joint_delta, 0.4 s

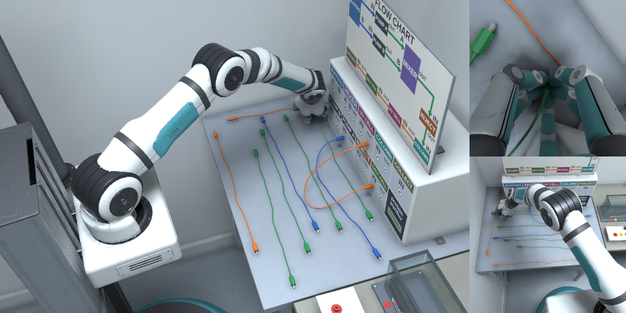R joints -25 67 65 44 29 9, 720 404 23, 22 48 -85, 93 -35 4, 11, tips 0 -14 144, 13 -4 144, 8 10 144, -8 11 144, -13 -5 144. Torso joints 714. Camera 163 -771 1170, 16 68 -72, 94 -33 -10

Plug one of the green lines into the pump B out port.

R510474536590507408489t500503499i497501499m497496498r502497498l505502497
